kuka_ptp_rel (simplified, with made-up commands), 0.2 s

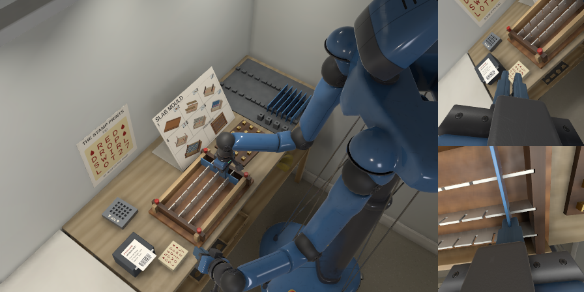R joints -9 4 97 0 -101 43, 458 -157 73, 0 0 -100, -57 -82 0, 3. L joints 32 12 102 57 -100 -109, 542 290 251, 49 -66 -57, -82 -14 -55, 10. Torso joints 815. Base. Camera 484 873 1580, 0 -62 -79, -100 -2 2

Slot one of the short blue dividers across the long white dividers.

R: PTP_REL {A1 0.03, A2 -0.09, A3 -1.62, A4 0.01, A5 1.70, A6 -0.03}
R: GRIP(0.4)
